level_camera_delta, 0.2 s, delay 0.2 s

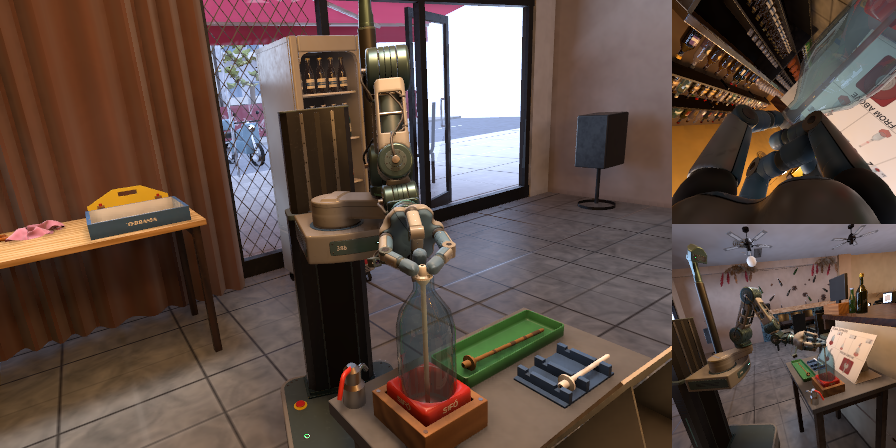R 107 248 608, -3 18 -98, 100 -1 -3, 8, tips 0 -14 157, -12 0 135, 0 14 157, 23 0 98. Camera 523, -2 27 96, 100 9 0

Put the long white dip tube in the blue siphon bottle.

R500501500500500500505t500492499i498500499m500505500r501500500
